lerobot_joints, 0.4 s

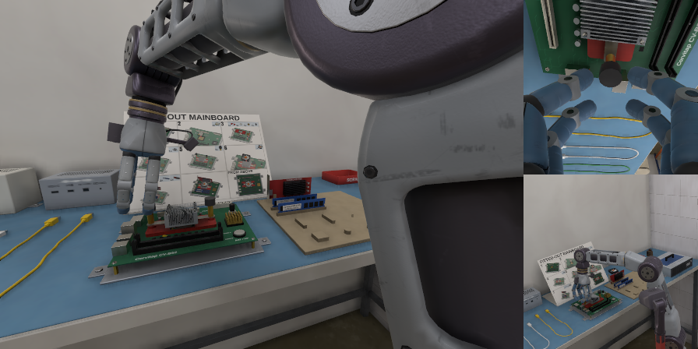R joints -25 10 79 12 88 -163, 718 261 83, -3 21 -98, -99 -14 0, 32, tips 18 -24 146, 18 24 147, -18 23 146, -18 -24 147. Torso joints 39. Base. Head -19 12. Camera 305 160 214, 92 -32 -22, -32 -95 0
{"j1.pos": -25.4, "j2.pos": 9.6, "j3.pos": 79.1, "j4.pos": 11.5, "j5.pos": 87.7, "j6.pos": -163.0, "grip.pos": 25, "thumb_x.pos": 18.2, "thumb_y.pos": -23.8, "thumb_z.pos": 146.0, "index_x.pos": 18.4, "index_y.pos": 24.3, "index_z.pos": 147.0, "middle_x.pos": -18.4, "middle_y.pos": 23.5, "middle_z.pos": 146.2, "ring_x.pos": -18.4, "ring_y.pos": -23.7, "ring_z.pos": 146.7, "t1.pos": 38.9, "forward.pos": 0.0, "left.pos": 0.0, "turn_left.pos": 0.0, "pan.pos": -18.9, "tilt.pos": 12.4}

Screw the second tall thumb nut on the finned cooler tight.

{"j1.pos": -25.4, "j2.pos": 9.8, "j3.pos": 78.9, "j4.pos": 11.7, "j5.pos": 88.3, "j6.pos": -166.1, "grip.pos": 22, "thumb_x.pos": 18.2, "thumb_y.pos": -20.8, "thumb_z.pos": 147.0, "index_x.pos": 18.4, "index_y.pos": 19.3, "index_z.pos": 147.0, "middle_x.pos": -18.4, "middle_y.pos": 20.5, "middle_z.pos": 147.2, "ring_x.pos": -18.4, "ring_y.pos": -19.7, "ring_z.pos": 146.7, "t1.pos": 38.9, "forward.pos": 0.0, "left.pos": 0.1, "turn_left.pos": 0.0, "pan.pos": -18.9, "tilt.pos": 12.5}
